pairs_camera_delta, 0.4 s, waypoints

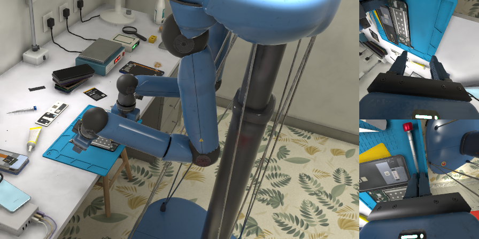R -210 58 1524, -13 80 59, 94 28 -17, 9. L -319 71 1331, -37 30 88, -42 79 -45, 60. Base. Camera 989, 13 -80 -59

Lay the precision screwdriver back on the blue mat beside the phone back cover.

R: position x=-2 y=-52 z=+7 rotation rx=-6.7 ry=+5.4 rz=+12.6 grip=+31 | L: position x=+0 y=+0 z=+0 | base forward=+0 left=+0 turn_left=+0.0
